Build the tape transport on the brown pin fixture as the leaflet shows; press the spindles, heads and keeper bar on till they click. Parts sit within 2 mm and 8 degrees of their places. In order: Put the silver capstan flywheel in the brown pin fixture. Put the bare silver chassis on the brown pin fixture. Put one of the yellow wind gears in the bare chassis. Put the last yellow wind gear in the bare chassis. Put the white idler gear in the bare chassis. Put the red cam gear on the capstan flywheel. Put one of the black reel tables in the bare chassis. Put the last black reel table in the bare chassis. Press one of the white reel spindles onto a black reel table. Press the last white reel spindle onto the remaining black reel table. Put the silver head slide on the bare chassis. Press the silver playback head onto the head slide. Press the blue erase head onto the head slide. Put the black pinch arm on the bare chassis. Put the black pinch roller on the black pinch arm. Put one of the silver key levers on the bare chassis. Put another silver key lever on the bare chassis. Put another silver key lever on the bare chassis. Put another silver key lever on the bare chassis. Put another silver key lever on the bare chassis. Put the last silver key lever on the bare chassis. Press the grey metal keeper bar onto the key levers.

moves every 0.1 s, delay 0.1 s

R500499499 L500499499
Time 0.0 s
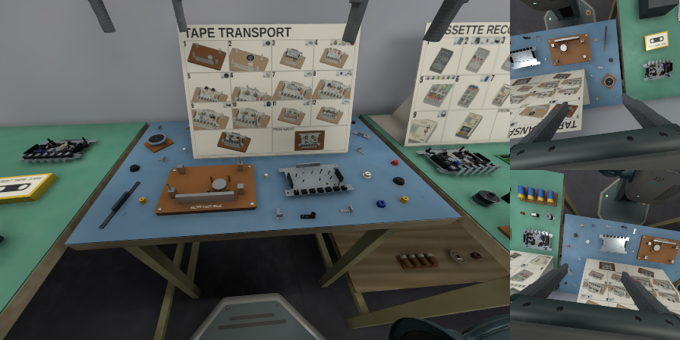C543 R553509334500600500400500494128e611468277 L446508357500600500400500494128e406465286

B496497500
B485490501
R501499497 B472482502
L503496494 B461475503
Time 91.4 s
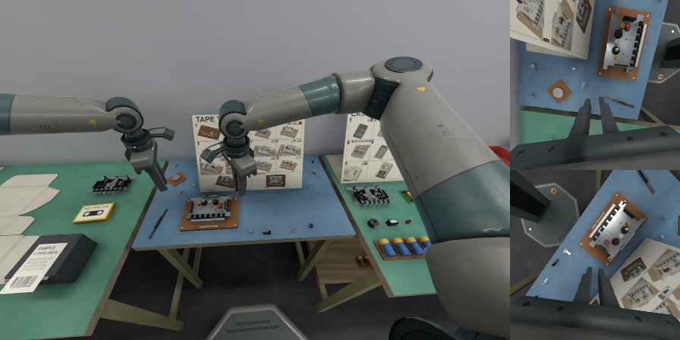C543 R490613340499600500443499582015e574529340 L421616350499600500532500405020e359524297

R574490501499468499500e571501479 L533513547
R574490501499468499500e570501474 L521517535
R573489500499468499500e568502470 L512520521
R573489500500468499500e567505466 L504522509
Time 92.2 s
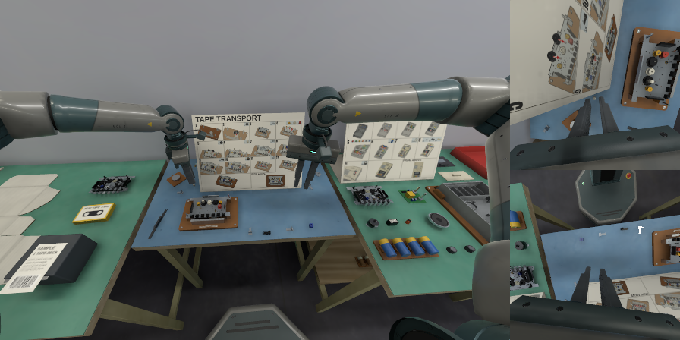C543 R543605341499600500401499514021e627532314 L435630368500600500530500405020e375533315

R566491500499471499500e546509456 L499506499
R554494500500476499500
R540499500500482499500
R523506500500490499500
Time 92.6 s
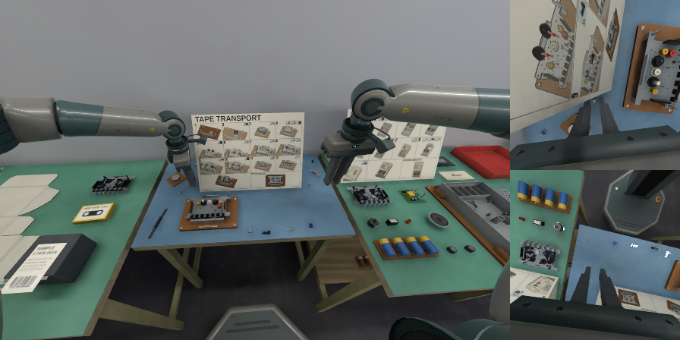C543 R563603341499600500401499484021e639534302 L434632368500600500530500405020e375533315

R510512500
R502510500
R500505499
hold
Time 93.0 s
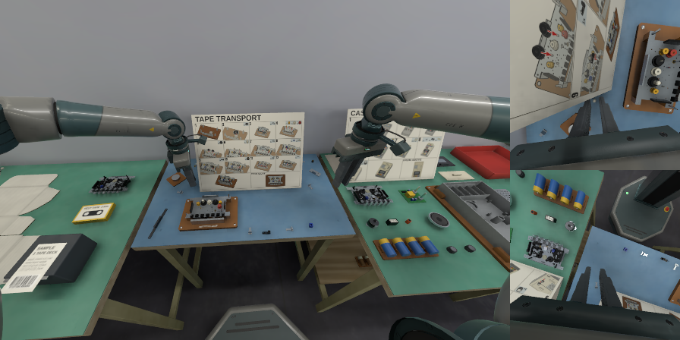C543 R569606341500600500403500475021e643537298 L434632368500600500530500405020e375533315

hold
hold
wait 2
R498499499
R497499499 L499499499
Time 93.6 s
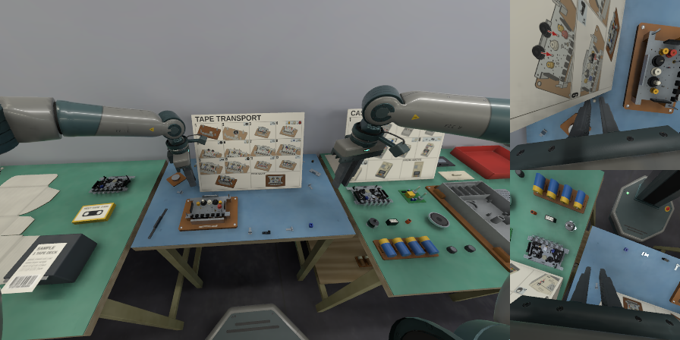C543 R569606341500600500403500475021e643537298 L434632368500600500530500405020e375533315

hold
hold
hold
L499503500
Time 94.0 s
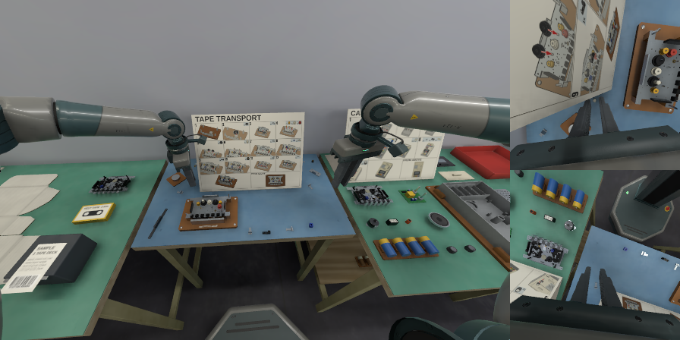C543 R569606341500600500403500475021e642537299 L434632368500600500530500405020e375533315

L499507500500500500496
L499510500
L499509500
L500506499
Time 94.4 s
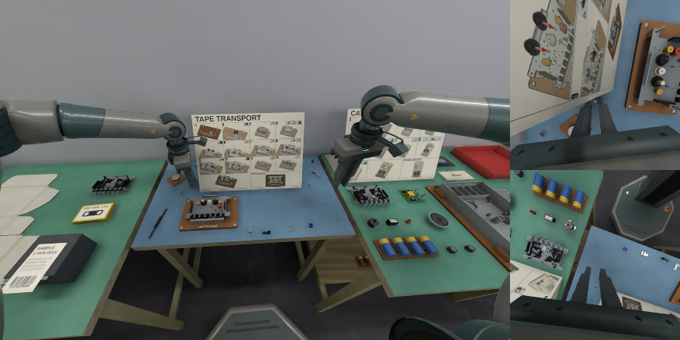C543 R569606341500600500403500475021e642537299 L434635368500600500530500405016e375535315

hold
hold
hold
L499499499500500500484
hold
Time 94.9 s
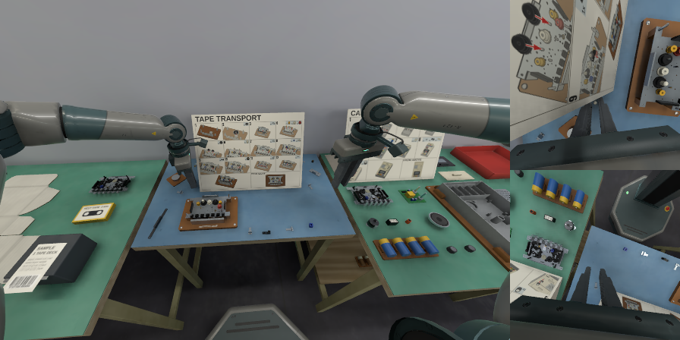C543 R569606341500600500403500475021e642537299 L434636368500600500530500405016e375536315

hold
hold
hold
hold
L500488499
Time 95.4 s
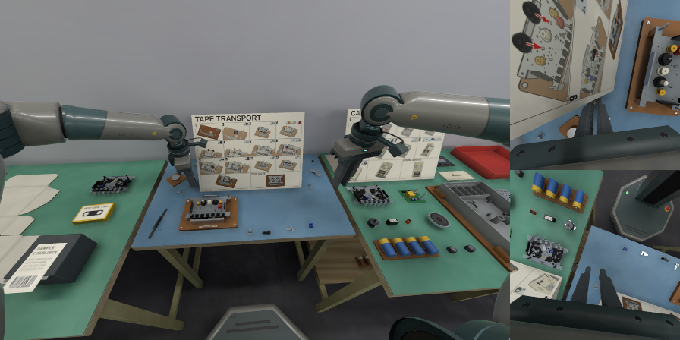C543 R569606341500600500403500475021e642537299 L434636368500600500530500405007e375536315

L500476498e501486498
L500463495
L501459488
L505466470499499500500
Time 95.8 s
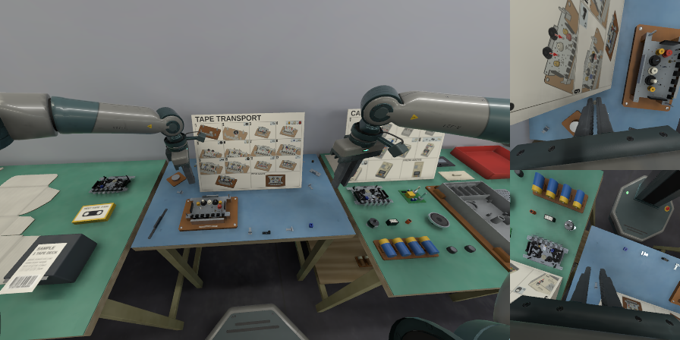C543 R569606341500600500403500475021e642537299 L434628367500600501530501405008e375531314

L512477453499498500500
L528488446499493500500e500484495
L545493450500489500500
L557495459499485500500
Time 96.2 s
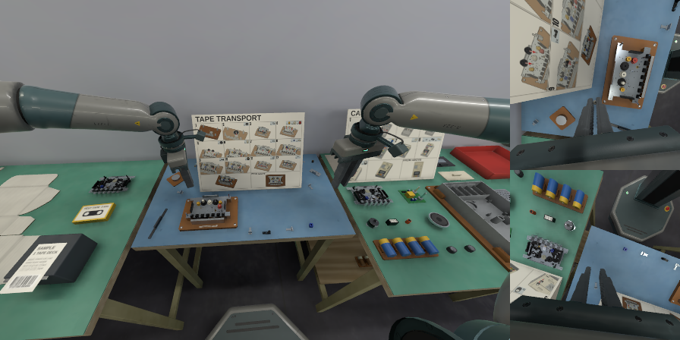C543 R569606341500600500403500475021e643537299 L442620351500600501537501407007e373523311

L560496467499484500500
L552499475499486500500
L539502482500490499500e531495518
L522508488500494499500
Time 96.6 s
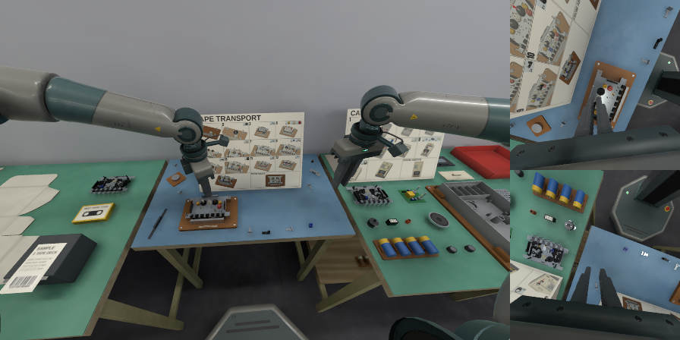C543 R569606341500600500403500475021e642537299 L460619341499600500552500414007e385520318

L509512494
L502511497
hold
hold
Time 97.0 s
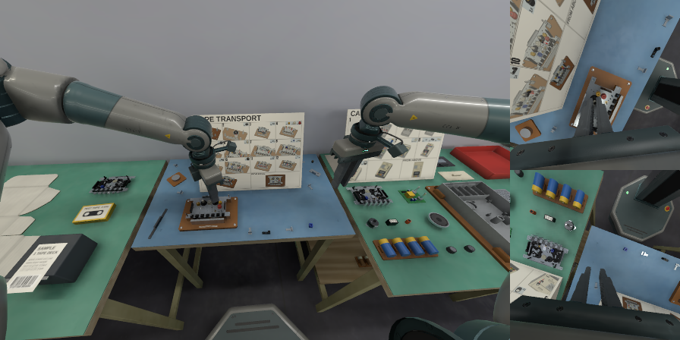C543 R569607341500600500403500475021e642537299 L463623340500600500554500416007e388521320

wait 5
L499500500
L498501501
L497502501
L498504500
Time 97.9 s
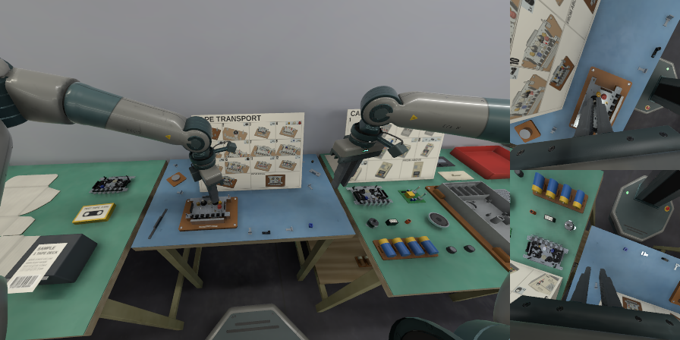C543 R569607341500600500403500475021e642537299 L463624340500600500554500416007e387522320

L499505500
L499505499
L499504499
hold
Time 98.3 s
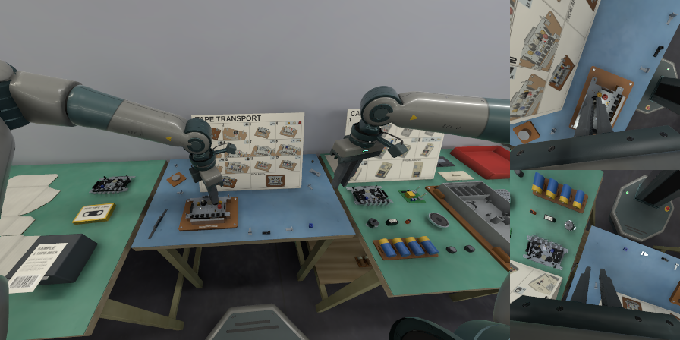C543 R569607341500600500403500475021e642537299 L462625340500600500554500416007e388523320

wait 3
L499502499
L499504499
L499506499
L499508499
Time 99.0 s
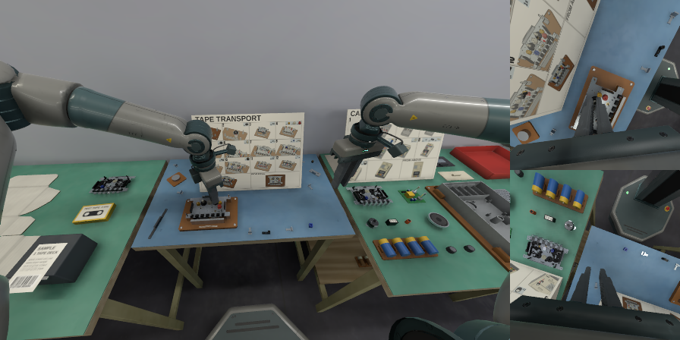C543 R569607341500600500403500475021e642537299 L462626341500600500554500416007e387523320

hold
L499507500
L499503500
L499500500
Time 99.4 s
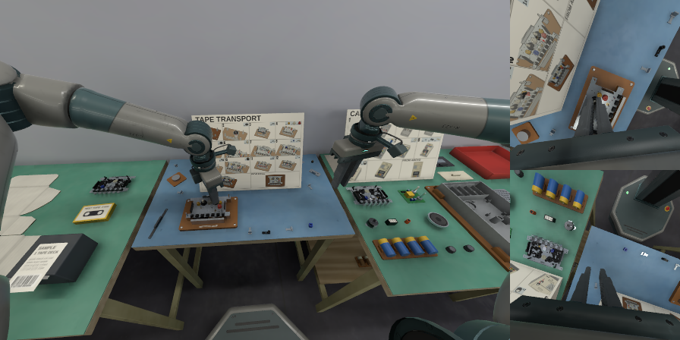C543 R569607342500600500403500475021e642537300 L462626341500600500554500416007e388524321

L499499500
hold
hold
L499499500501500500510
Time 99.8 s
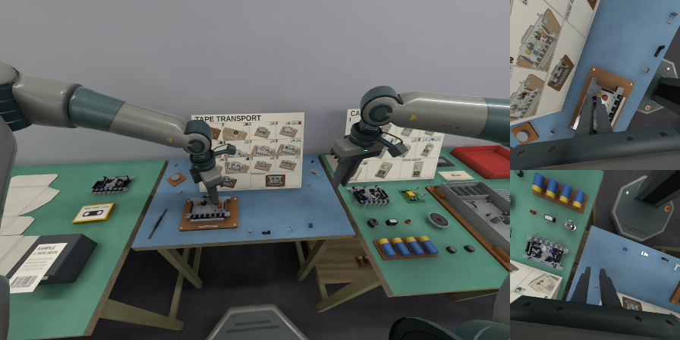C543 R569607341500600500403500475021e642537299 L462626340500600499554500416007e387524320

L499499500501500500505
hold
L500499499500500500500
hold
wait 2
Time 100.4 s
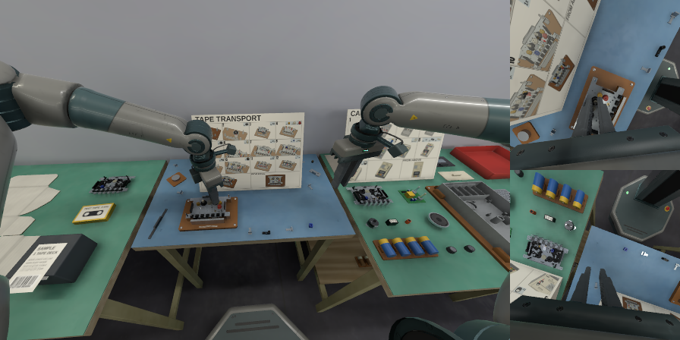C543 R569607341500600500403500475021e642537299 L462626341500600500554500416012e388523320

R499506509 L498488498
R498513520 L494476498
R497521535500499500500 L477468497500501500500
R496526547e480509525 L458468495500502500503e463485470
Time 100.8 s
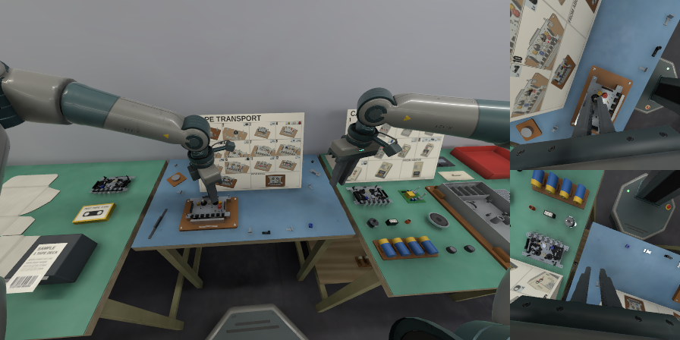C543 R568610347500600499403500475021e640539302 L460620340500600500553500415012e384520318

R495524558e474508530 L441472493500502500500e449489459
R494519564e469507533 L432474491500503500500e446494453
R494513565e467507533 L429476491500503500500e445500449
R496511561e467507531 L429476491500503500504e449503447
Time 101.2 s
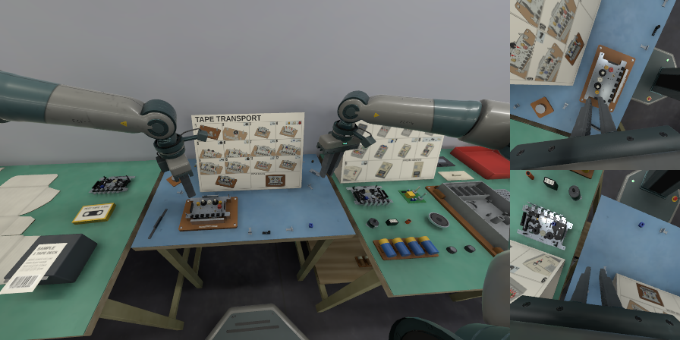C543 R567618369500600499403499474021e631541313 L439610338500600501551500414015e366517302

R497514546 L429477490499503500500e453506446
R498519529 L429477490499503501500e458507446
R499522514 L429477491500503501500
R500522505 L430476491500503501504
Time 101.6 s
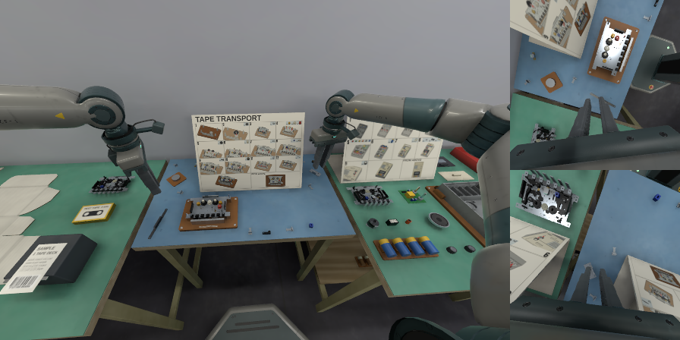C543 R567624381500600499403500474021e624544319 L414602336501600500547500412019e349520282

R500520501 L431477491500503501500
R500518500 L435479492e478513458
R501512499 L445484494499502501500e485510469
L459491495e491507480
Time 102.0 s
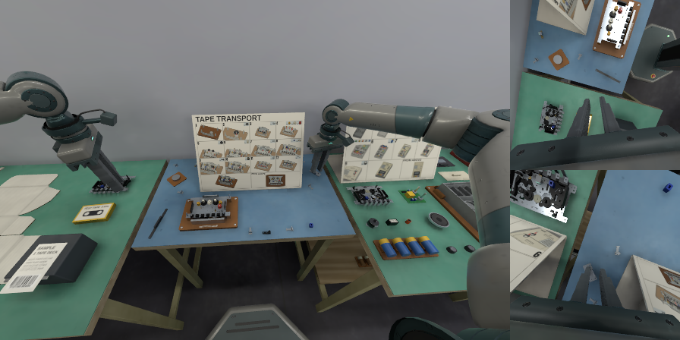C543 R567630382500600499403500474021e624547320 L394596334501600501545500411023e341524268

L476501496
L490509498
L497509499
L500505500
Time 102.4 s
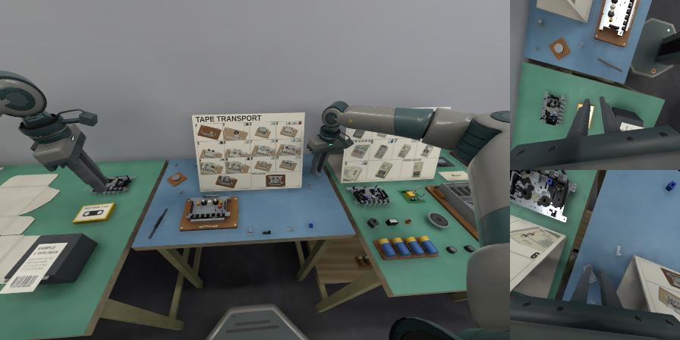C543 R567631382500600500403500474021e624548320 L385597333501600500544499410023e338527262

hold
R500499499
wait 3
L501499499
R501499499 L502499499
hold
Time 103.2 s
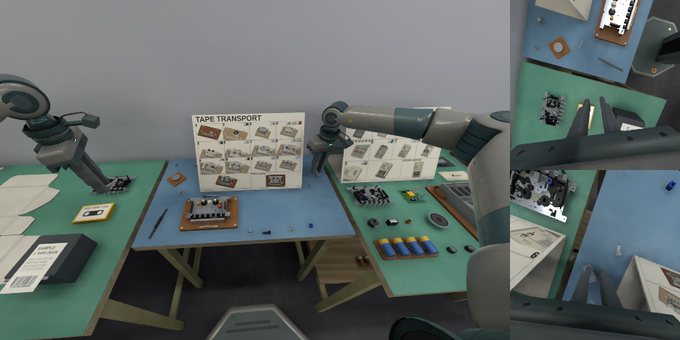C543 R567631382500600500403500474021e624548320 L385598333500600500544500410023e338528262

hold
hold
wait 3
R502503500
R503507501500500500496
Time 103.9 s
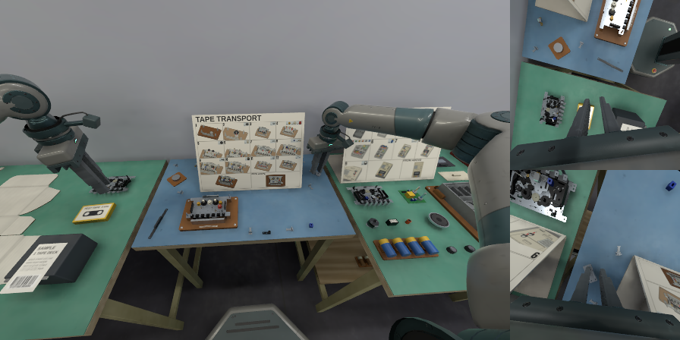C543 R567631382500600500403500474021e624548320 L386598333500600500544500410023e338528262

R502509501
R501509500
hold
hold
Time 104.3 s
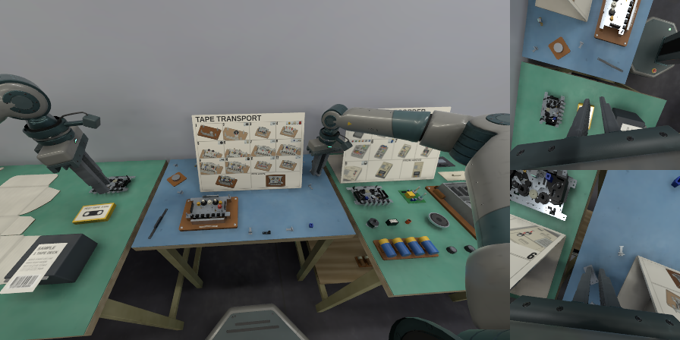C543 R568635382500600500403500474017e623550320 L386598333500600500544500410023e338527262

hold
R500499499501500500483
hold
hold
